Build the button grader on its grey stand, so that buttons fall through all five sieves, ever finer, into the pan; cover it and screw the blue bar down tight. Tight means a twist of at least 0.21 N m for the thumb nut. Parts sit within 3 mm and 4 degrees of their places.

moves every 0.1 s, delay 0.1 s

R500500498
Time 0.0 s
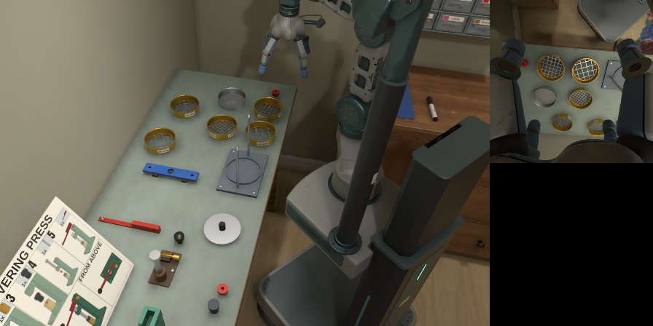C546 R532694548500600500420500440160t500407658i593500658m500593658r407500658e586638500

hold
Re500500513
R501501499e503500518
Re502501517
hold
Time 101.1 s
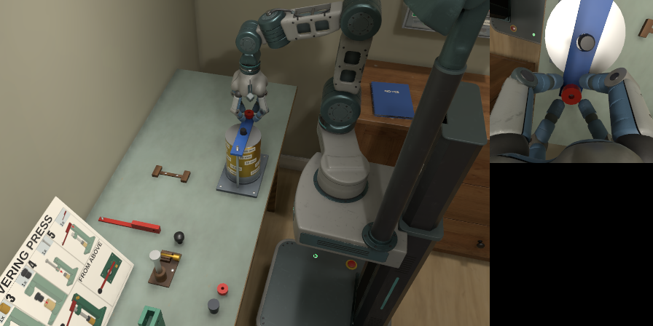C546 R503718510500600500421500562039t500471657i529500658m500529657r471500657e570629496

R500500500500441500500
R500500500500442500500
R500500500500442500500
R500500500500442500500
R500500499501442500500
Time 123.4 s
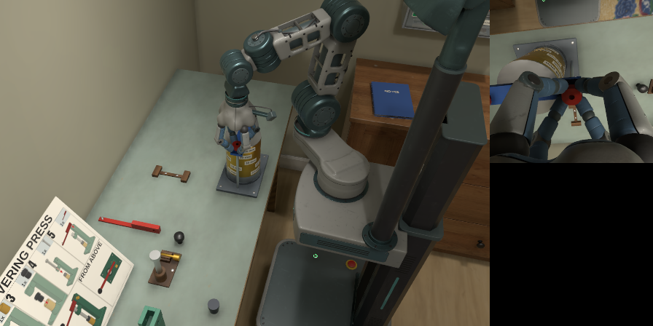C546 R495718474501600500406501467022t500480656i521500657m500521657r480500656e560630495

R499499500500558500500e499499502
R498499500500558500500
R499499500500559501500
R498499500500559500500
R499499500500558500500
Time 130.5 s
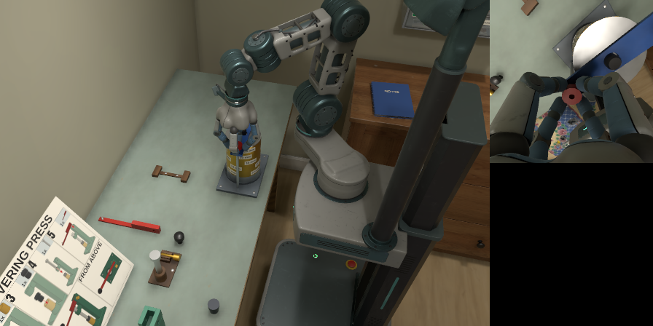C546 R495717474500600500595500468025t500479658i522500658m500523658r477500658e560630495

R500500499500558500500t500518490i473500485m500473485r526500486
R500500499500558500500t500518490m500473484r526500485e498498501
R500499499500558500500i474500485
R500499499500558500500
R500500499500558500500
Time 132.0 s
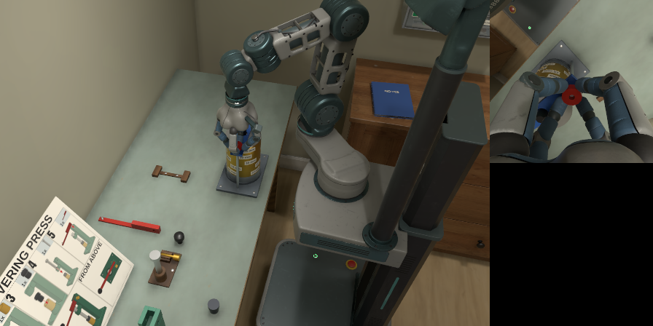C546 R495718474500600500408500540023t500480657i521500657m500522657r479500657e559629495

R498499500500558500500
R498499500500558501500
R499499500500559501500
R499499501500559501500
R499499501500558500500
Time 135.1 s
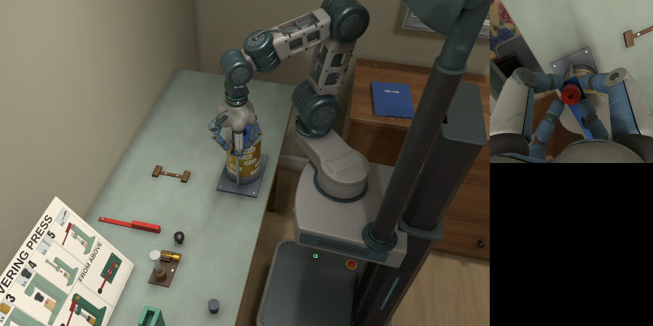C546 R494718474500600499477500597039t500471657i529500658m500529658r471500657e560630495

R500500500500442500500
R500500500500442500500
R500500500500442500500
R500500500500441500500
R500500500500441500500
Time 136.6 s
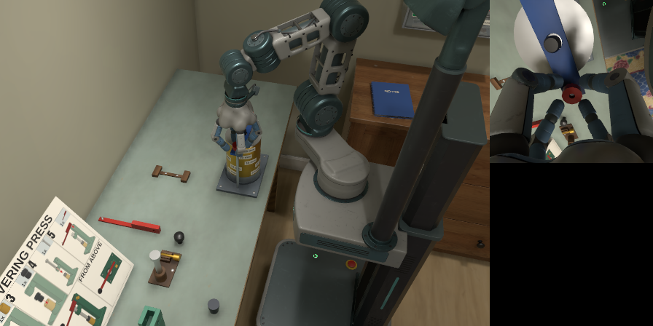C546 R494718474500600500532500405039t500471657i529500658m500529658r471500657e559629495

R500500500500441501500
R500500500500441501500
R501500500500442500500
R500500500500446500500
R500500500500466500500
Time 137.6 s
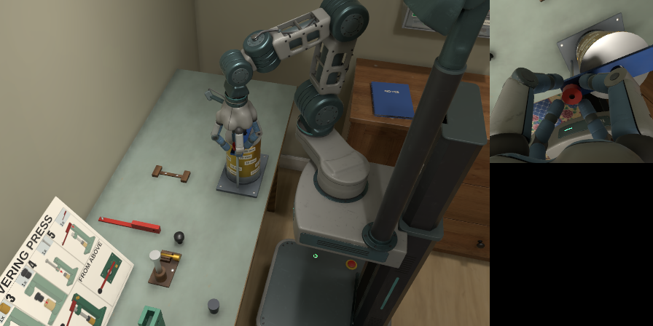C546 R495718474500600500599500514039t500471657i529500658m500529658r471500657e559629495

hold
hold
R500501500
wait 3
R500500500500502500500t500512500i488500500m500488500r512500500
R500500500500506500500
R500500500500519500500t500503499i497500499m500497499r503500499
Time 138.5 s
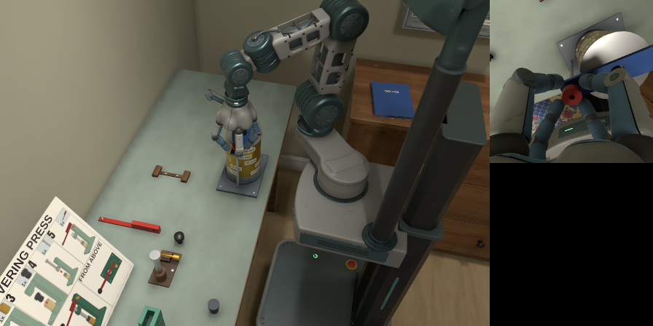C546 R495718474500600500599500513033t500474658i527500658m500527658r473500658e559629495

R500500500500534500500t500504497i491500495m500491495r507500496
R500500500500546500500t500511493i482500489m500481489r517500490
R500499500500554500500t500516491i474500485m500473485r525500486
R500499499500558500500i475500486
R499498499501558500500m500475486
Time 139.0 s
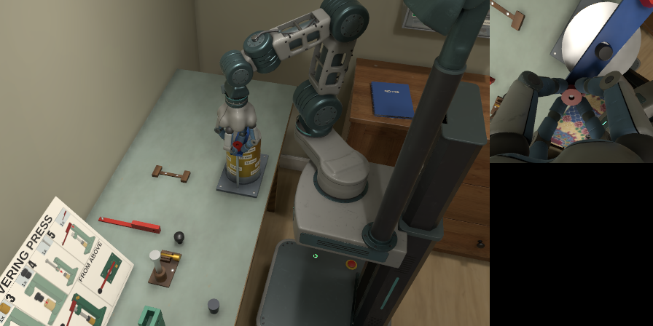C546 R495718474500600500586500450022t500480656i520500656m500521657r479500656e560629495

R499498499501558500500t500515493
R499498499500558500500e499498502
R499498500500558500500
R500499500500559501500
R499499499500559500500
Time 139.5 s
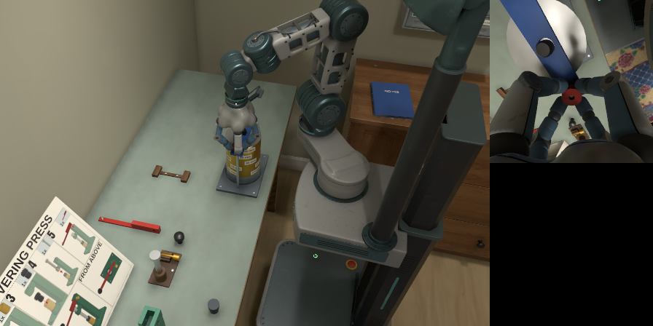C546 R495718474500600500486501401021t500480656i520500656m500521657r480500656e559629495

R499498499499558500500
R499499499500558500500
R499499499500558500500
R499499500500558500500
R499499500500559500500
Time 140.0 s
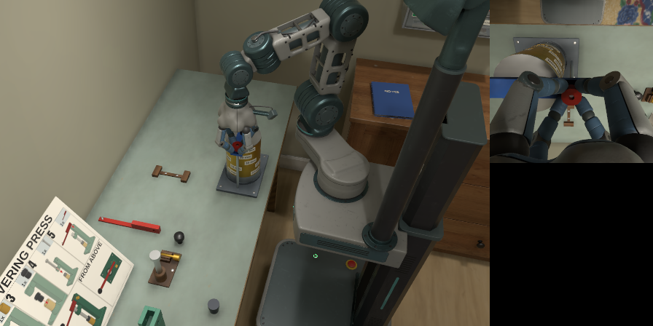C546 R495718474500600500410501456021t500480656i520500656m500521657r480500656e559629495

R499499500500559500500
R499499500500558501500
R499499500500558501500
R499499500500559500500
R499499500500559500500
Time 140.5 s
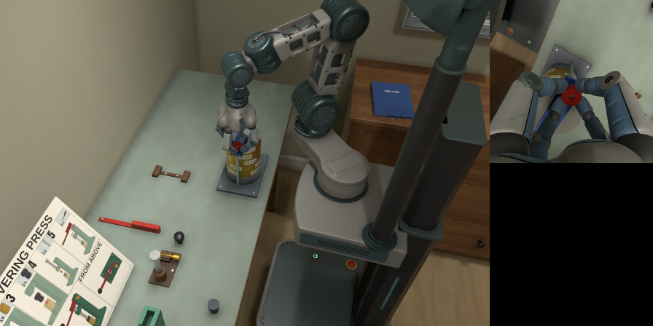C546 R495718474500600500418500558021t500480656i520500656m500521657r480500656e560630495

R499499500500558500500e500499501
R499499500500558501500
R499499500500559501500
R499499500500559500500
R499499500500558500500
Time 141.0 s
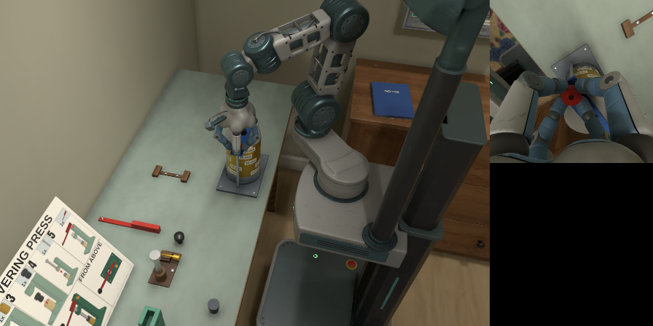C546 R495719474500600500513500599021t500480656i520500656m500521657r480500656e560630495

R499499500500558500500
R499499500500554500500
R500499500500535501500
hold
R500499500500502500500
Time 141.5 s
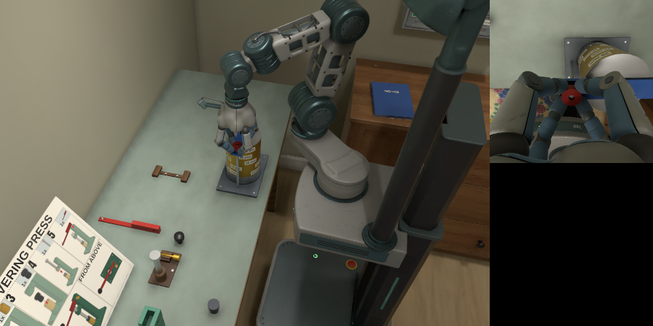C546 R495719474500600500588500547021t500480656i520500656m500521657r480500656e560630494

Rt500510496i483499492m500482491r517499492
Rt500509496r516499492
Rt500507497i487500494m500486494r512500494
R499499500500498500500t500503499i495500498m500495498r504500498
R499499500500494500500t500499500i501500500m500501500r499500500
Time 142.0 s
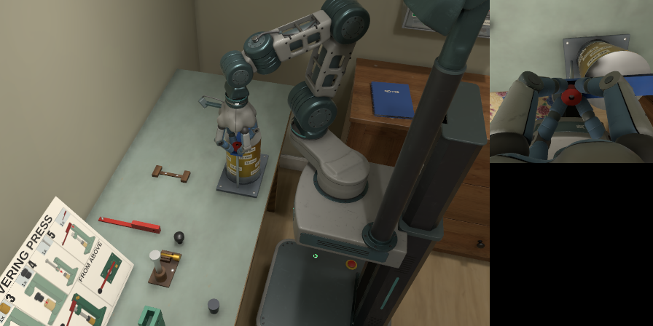C546 R495718474500600500588500548023t500480657i521500657m500522657r479500657e560630494

R500499500500481500500t500497500i503500500m500503500r497500500
R500499500500466500500t500495499i505500499m500504499r496500499
R500500500500454500500t500492500i508500500m500507499r493500500
R500500500500446500500t500494501m500506500
R500500500500442500500t500496501i504500501r496500501
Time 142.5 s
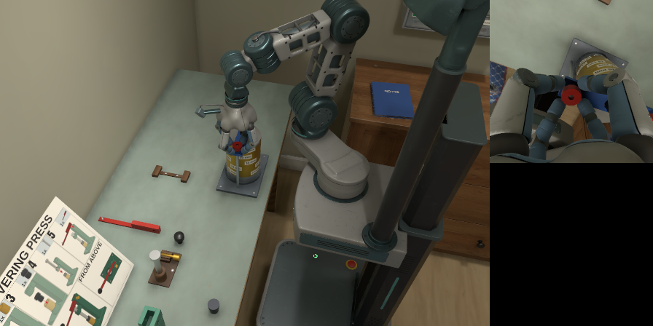C546 R495718474500600500550500587036t500472656i528500657m500528657r473500657e560630494

R500500500500442500500
R500500500500442500500
R500500500500442500500
R500500500500442500500
R500500500500442500500
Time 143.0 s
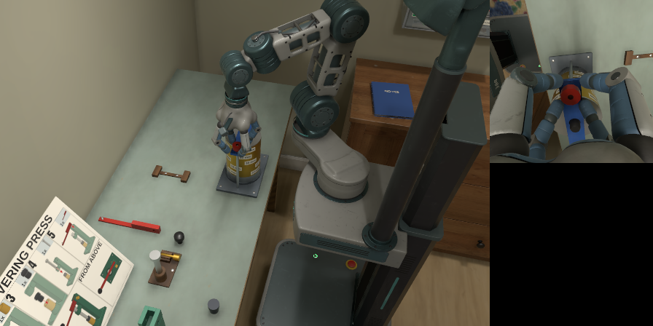C546 R495718474500600500447500585041t500470657i530500658m500530657r470500657e560630495

R500500500500442500500
R500500500500442500500
R500500500500442500500
R500500500500442500500
R500500500500441500500
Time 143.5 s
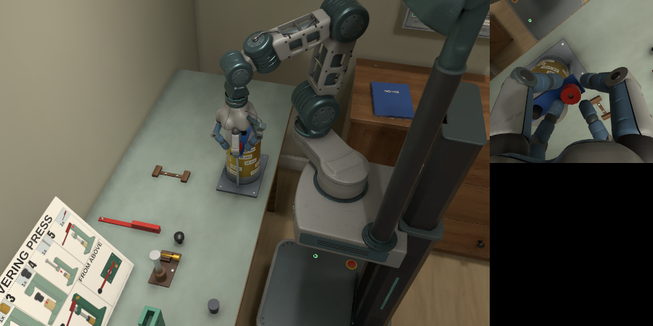C546 R495718474500600500400500494041t500470657i530500658m500530657r470500657e560630495

R500500500500441500500
R500500500501442500500
R500500500501442500500
R500500499500442500500
R500500500500442500500
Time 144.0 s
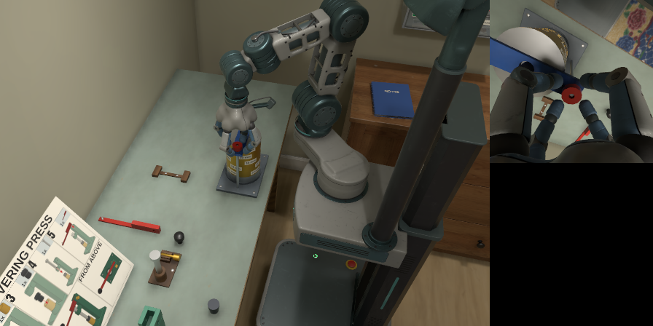C546 R495718474500600500458500409041t500470657i530500658m500530657r470500657e559630495

R500500500500442500500
R500500500500442500500
R500500500500442500500
R500499500500442501500
R500499500500442501500
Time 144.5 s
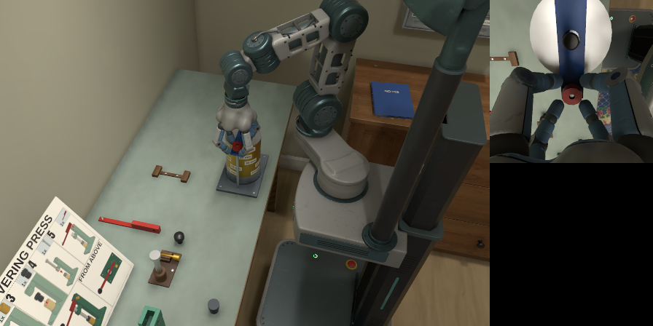C546 R495718474500600500560500420041t500470657i530500658m500530657r470500657e559629495

R500500500500442500500
R500500500500442500500
R500500500500446500500
R500500500500466500500
R500500500500487500500
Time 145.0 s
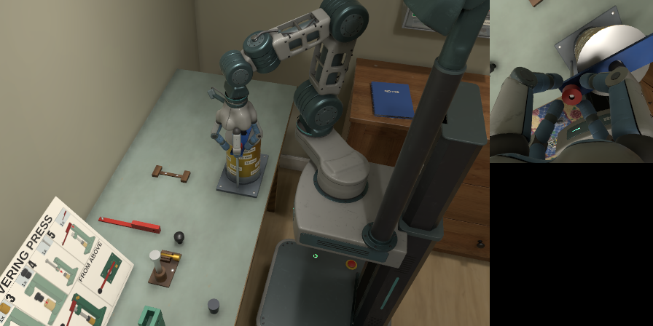C546 R495718474500600500600500508041t500470657i530500658m500530657r470500657e559629495

hold
hold
R500500500500502500500t500505500i494500500m500495500r506500500
R500500500500506500500t500511500i488500500m500489500r512500500
R500500500500519500500t500511500i488500500m500489500r512500500
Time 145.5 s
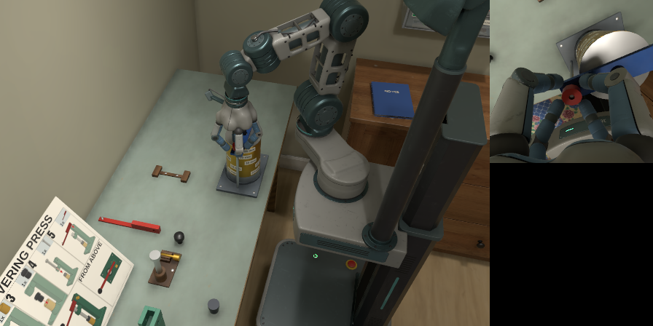C546 R495718474500600500599500512036t500473657i527500658m500528657r473500657e559629495

R500500500500534500500t500502500i498500499m500498500r502500499
R500500500500548500500t500505497i490500494m500491495r510500494
R500501500500556500500t500513492i477500486m500478487r523500486
R500500500500559500500t500520488i468500480m500468480r532500480
R500499499500560500500i469500480r531500480e498498501
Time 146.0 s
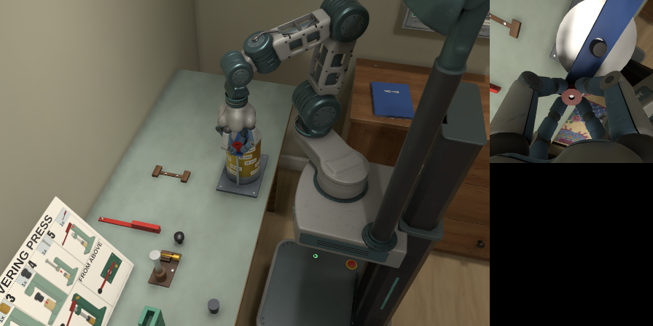C546 R495719474500600500579500439022t500480656i521500656m500521656r480500656e560630495

R500499499500560500500i469500480
R500499499500560500500
R499499499500560499500
R499499499500560500500
R499499499500561500500
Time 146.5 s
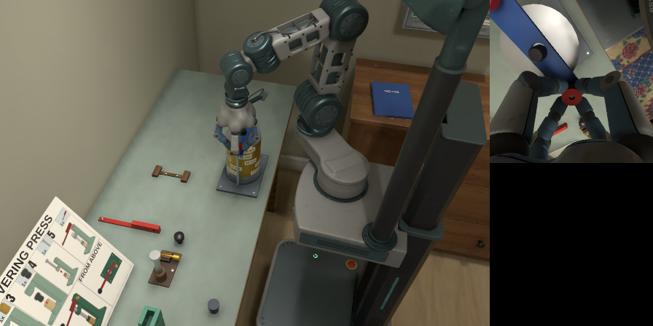C546 R495719474500600500481500402021t500480656i520500656m500521656r480500656e559629495

R499499499500561500500
R499499499500560500500
R499499499500560500500
R499499499500560500500
R499499499500561500500e499499502
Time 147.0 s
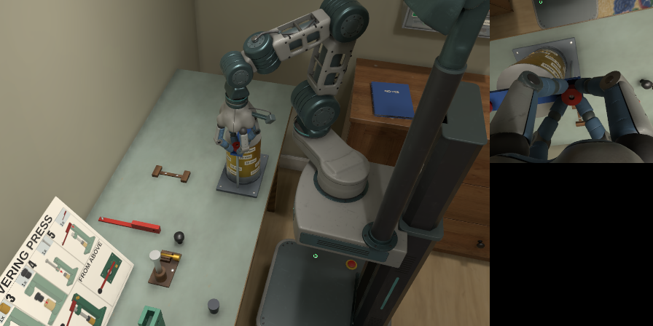C546 R495719474500600500401500484021t500480656i520500656m500521656r480500656e559630495

R499499500500561500500
R499499500500561501500
R498499500500561500500
R499499500499557500500
R499499500500537501500
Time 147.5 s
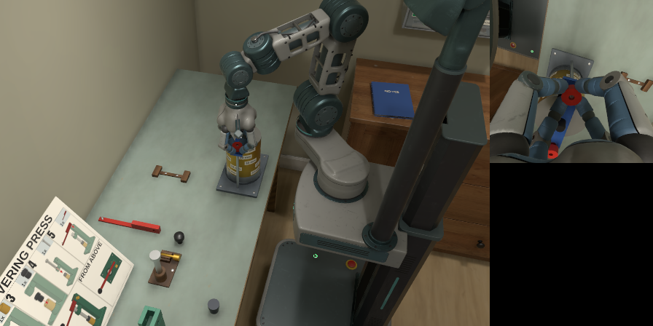C546 R495719474501600500433500574021t500480656i520500656m500521656r480500656e559629495

R499499500500515501500
hold
hold
R499499500500520500500
R499499500500539500500
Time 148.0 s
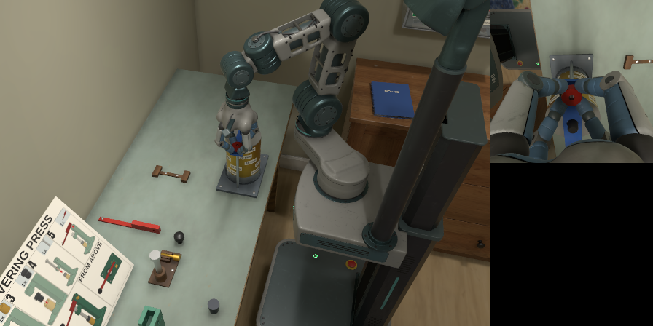C546 R495719474500600500452500588021t500481655i520500656m500521656r480500656e560630495

R499499500500547500500
R499499500500548500500
R499499500500549500500
R499499500500546500500
R499499500500530501500
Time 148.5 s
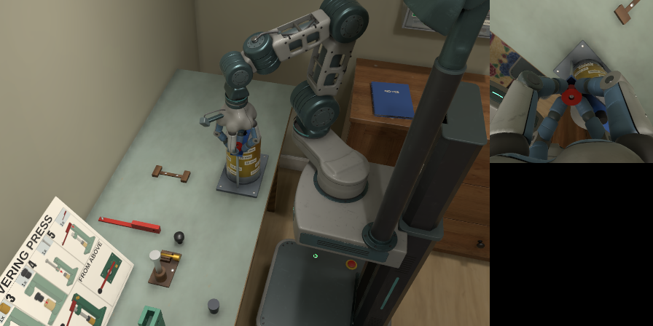C546 R495719474500600500531500595023t500480656i520500656m500522656r479500656e559630495

R501500501500514500500t500517490i471500481m500468479r534500478
Rt500515492i473500483
hold
Rt500511494i479500488m500474485r527500485
R503499500t500504498i493500496m500491496r510500496
R503498500t500499500i501500500m500501500r499500500
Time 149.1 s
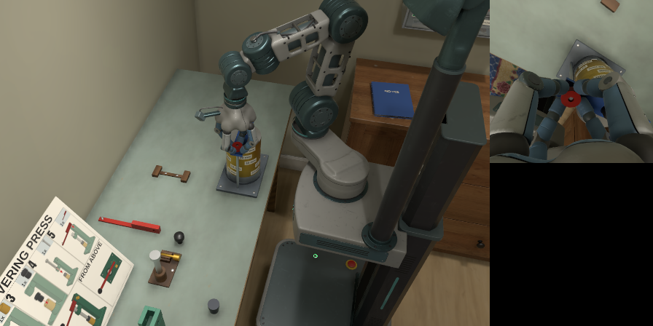C546 R494719474500600500548500588022t500482655i518500656m500523657r476500657e559630494

Rt500497500i503500500m500503500r497500500
R502497500500499500500t500496500i504500500m500505500r495500500
R502488501500487500500t500490501i511500500m500508500r492500500
R501479502500473500500t500489502i512500500m500506500r494500500
R501477505500458500500t500493502i508500501
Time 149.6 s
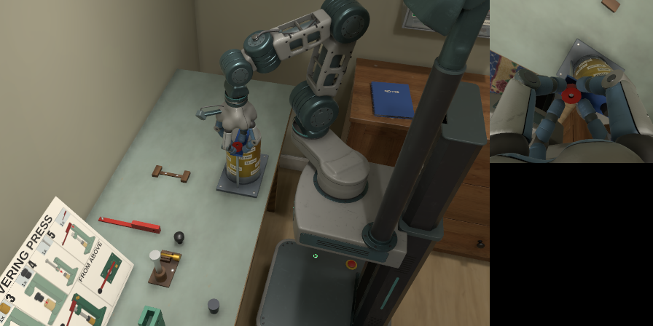C546 R495716474500600500542500591035t500475655i525500656m500529657r471500657e561630495

R502482509500447500500t500497501i503500501
R504487514500442500500
R505491517500441499500
R504494518500441500500
R504497519501441500500
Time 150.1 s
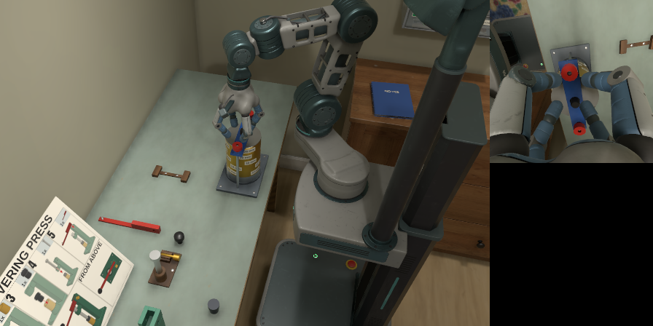C546 R496707480500600499452500587045t500468657i533500657m500533657r467500657e566630496

R505498520501441500500
R505499520500440500500
R504500520500440500500
R505501520501441500500
R505501519501441500500
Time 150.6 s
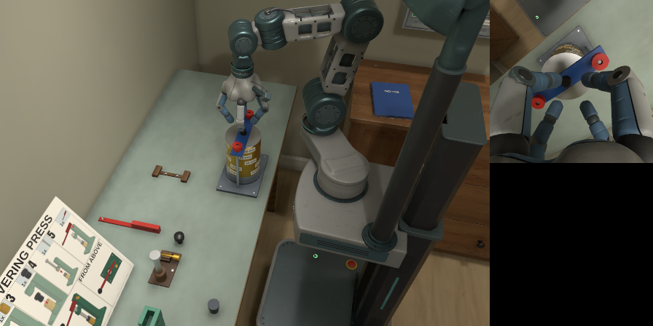C546 R498706490500600499400500497046t500468657i533500657m500533657r467500657e570630495

R505501519501441500500
R505503519501440500500
R504504519501440500500
R504506519500441500500
R504508518500441500500
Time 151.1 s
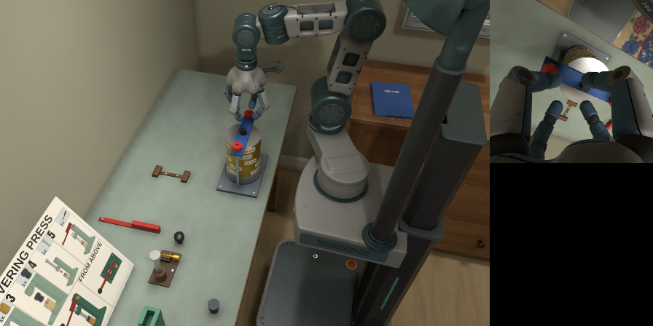C546 R501708501500600500458500409046t500468657i533500657m500533657r467500657e572630495

R504511516501441500500
R504515514501443500500
R503519511500454500500
R502521508500469501500
R501514504501484501500
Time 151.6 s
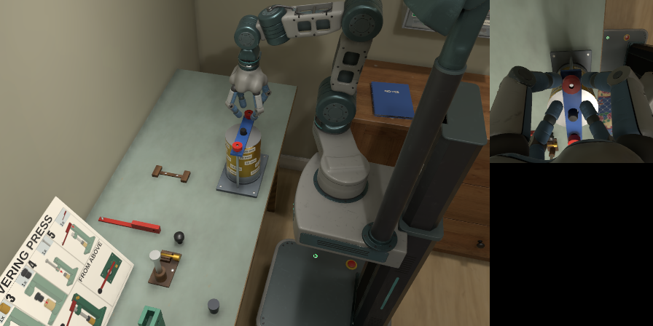C546 R503715509501600500554499416046t500468657i533500657m500533657r467500657e571629496

hold
R500500499
hold
R500500500t500505500i494500500m500495500r506500500
R500500500500501500500t500511500i488500500m500489500r512500500
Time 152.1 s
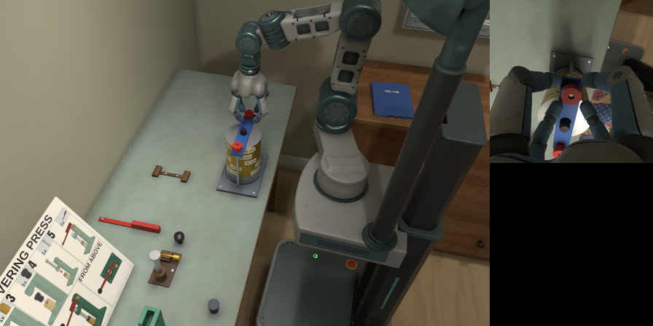C546 R503718510500600500566500424045t500468657i533500657m500532657r468500657e570629496

R500500500500504500500t500511500i488500500m500489500r512500500
R500500500500513500500t500511500i489500500m500489500r511500500
R500500500500524500500t500502499i496500498m500496499r504500498
R500500500500539500500t500509494i484500491m500485492r516500491
R500500500499552500500t500517489i472500482m500474483r527500482e499499503
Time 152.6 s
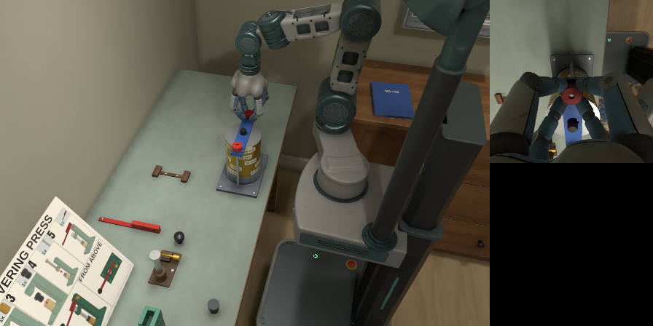C546 R503718510500600500544501410024t500478658i522500658m500522658r479500658e570629496

R500500500499558500500t500513492i478500487m500480488r521500487
R500499500500559500500t500513493r521500488
R500499500500560500500m500480489
R500499500500560500500t500515492i475500485m500477486r525500485
R500499500500560500500t500517491i472500483m500474484r528500483
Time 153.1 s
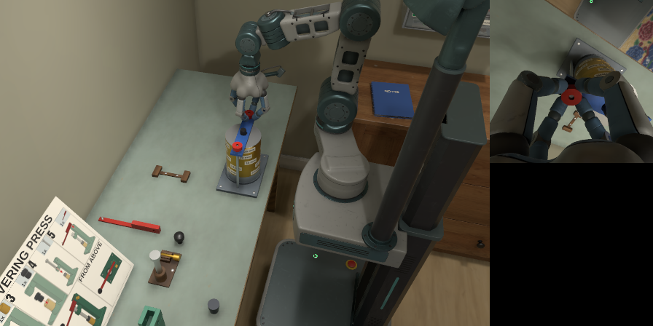C546 R503719510500600500443500418022t500480656i521500656m500521656r480500656e570629496

R500499499500560500500t500519489i469500480m500471481r531500480
R500498499500560500500
R500498500500556500500
R500498500500536500500t500519490
R500498500500515500500
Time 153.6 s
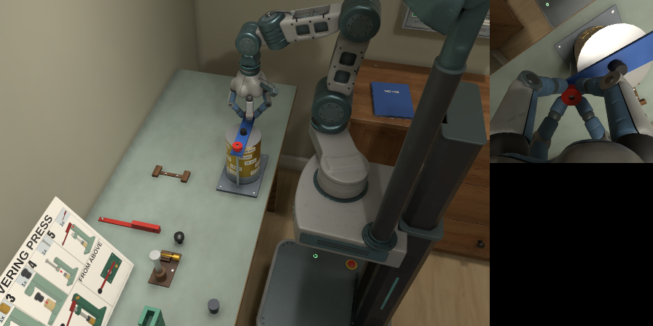C546 R503719510500600500400500506021t500480655i520500656m500520656r480500656e570629495

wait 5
R499497499
hold
hold
R500497500500519500500
R500497500500536500500
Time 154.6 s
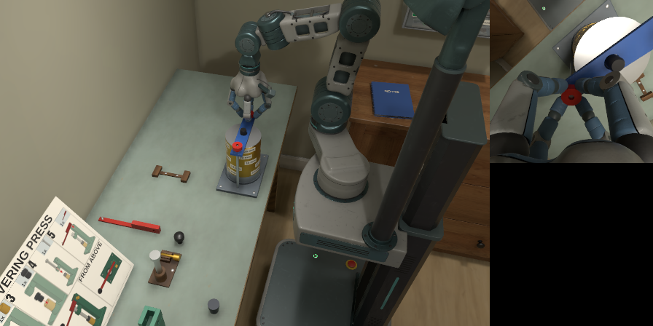C546 R503719510500600500401500514021t500480656i520500656m500520656r480500656e570629495

R499497499500544500500e501500501
R500497499500544500500
R500497500500544501500
R499497500500545500500
R500497500500546500500
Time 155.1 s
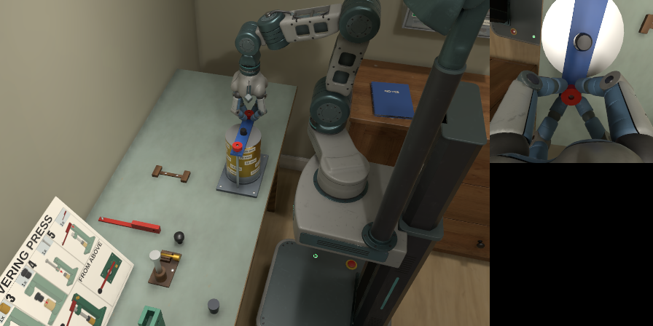C546 R503718510500600500444500583023t500478656i520500656m500521656r478500657e569629494

R500498500500543500500
R500498500500527500500
R500498500500511500500
hold
hold
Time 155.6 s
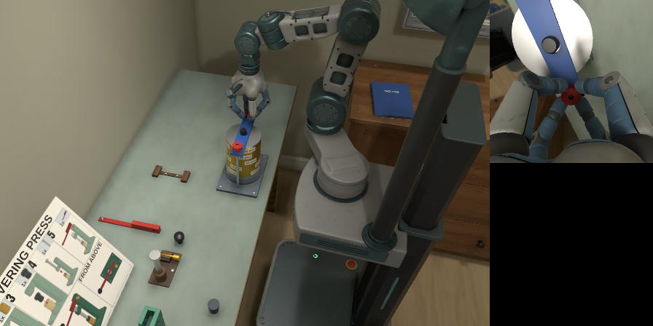C546 R503718510500600500480500598021t500480656i520500656m500520656r479500657e569630493

Rt500514492i477499486m500478487r525499485
R500497500t500505498i492500496m500492496r509500496
Rt500499500i501500500m500501500r499500500
R500495500t500497500i503500500m500503500r497500500
R500488500t500496500i504500500m500505500r495500500
R500480499t500482500i519500500m500519500r482500499
R500471499t500473501i529500501m500529501r471500500
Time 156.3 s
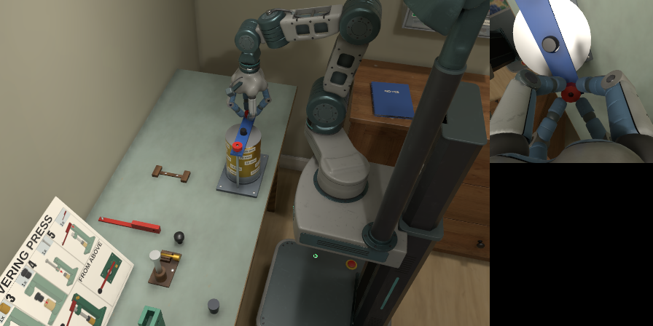C546 R503716510500600500481500598028t500476656i523500656m500524656r476500657e570630493

R500464500t500475501i527500501m500526501r474500500
R500461500
R500461500t500494500
R500467500
R500476500
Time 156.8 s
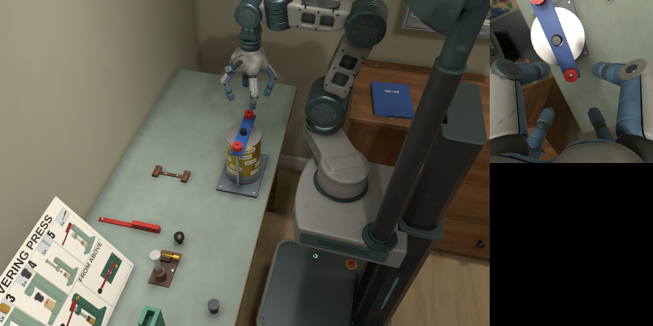C546 R503697510500600500482500598088t500446657i553500658m500553657r446500657e573631491

R500487500
hold
hold
hold
hold
hold
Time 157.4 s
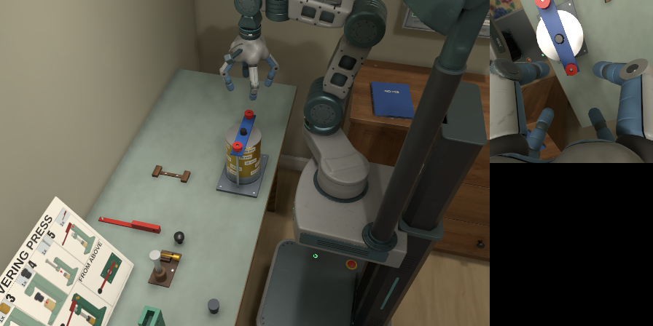C546 R503690510500600500482500598089t500446657i554500658m500554657r446500657e573631491

R500502499
hold
hold
hold
hold
hold
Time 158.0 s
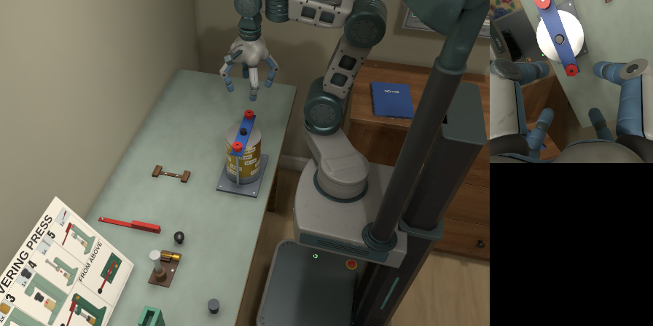C546 R503691510500600500482500598089t500446657i554500658m500554657r446500657e573631491

hold
hold
hold
hold
hold
